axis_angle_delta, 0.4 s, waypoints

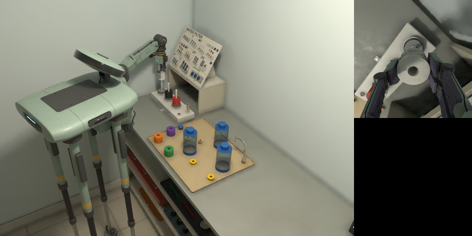R 771 262 202, 0 0 -100, 91 42 0, 52. Base. Camera -608 -1247 1243, 59 57 -57, 70 -71 0

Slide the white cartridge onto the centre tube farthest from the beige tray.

position: 0.0 0.0 -5.8; rotation: -0.29 -0.27 -0.92 1.1; gripper: 4.6
base: -0.1 0.0 0.0
